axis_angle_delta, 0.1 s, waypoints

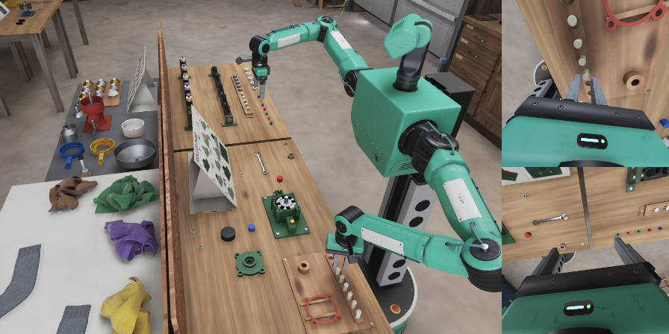R 436 -503 294, 0 0 -100, 0 -100 0, 110. L 357 331 65, -1 0 -100, 92 -39 -1, 22. Base. Camera 818 1016 1083, -17 -76 -62, -98 22 1

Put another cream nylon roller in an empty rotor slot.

right position: 0.0 0.0 0.0; rotation: -0.34 -0.94 -0.08 0.1
left position: 0.0 0.0 -0.5; rotation: 0.17 -0.08 0.98 0.6
base: 0.0 -0.1 0.0
